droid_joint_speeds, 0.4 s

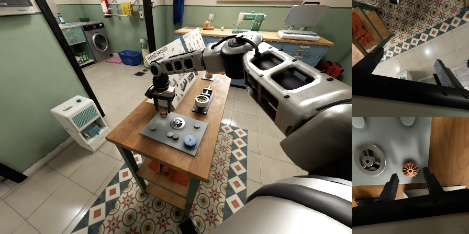R joints 97 24 -120 59 110 -70 73, 575 -203 55, 0 0 -100, 68 74 0, 53. L joints -9 122 29 121 126 -87 41, 322 292 277, 0 0 -100, 0 100 0, 110. Torso joints 374. Base. Head -27 43. Camera 114 -38 453, 65 -33 -68, -45 -89 0

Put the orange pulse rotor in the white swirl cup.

[-0.12, -0.02, 0.01, -0.06, -0.04, 0.08, -0.02, 0.52, 0.00, 0.00, 0.00, 0.00, 0.00, 0.00, 0.00, 0.00, 0.000, 0.000, 0.000, 0.000, 0.00, 0.00]
